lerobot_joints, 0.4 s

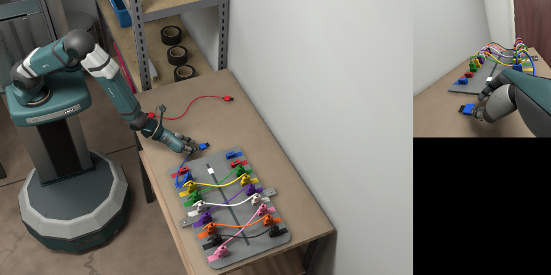R joints -49 46 112 -40 67, 455 512 35, -2 82 -57, 100 3 0, 9, tips 15 30 124, 15 64 125, 7 44 74. Torso joints 563. Base. Camera 1537 121 1434, -60 25 -76, 38 92 0
{"j1.pos": -49.1, "j2.pos": 45.7, "j3.pos": 112.0, "j4.pos": -40.4, "j5.pos": 67.3, "grip.pos": 9, "thumb_x.pos": 15.1, "thumb_y.pos": 30.1, "thumb_z.pos": 124.3, "index_x.pos": 15.3, "index_y.pos": 64.1, "index_z.pos": 125.5, "middle_x.pos": 6.5, "middle_y.pos": 43.6, "middle_z.pos": 74.1, "t1.pos": 563.0, "forward.pos": 0.0, "left.pos": 0.0, "turn_left.pos": 0.0}

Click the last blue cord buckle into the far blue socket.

{"j1.pos": -49.8, "j2.pos": 47.6, "j3.pos": 109.6, "j4.pos": -39.9, "j5.pos": 67.2, "grip.pos": 0, "thumb_x.pos": 16.5, "thumb_y.pos": 47.5, "thumb_z.pos": 118.8, "index_x.pos": 17.9, "index_y.pos": 43.7, "index_z.pos": 118.9, "middle_x.pos": 6.5, "middle_y.pos": 43.6, "middle_z.pos": 71.1, "t1.pos": 563.0, "forward.pos": 0.1, "left.pos": 0.0, "turn_left.pos": 0.0}
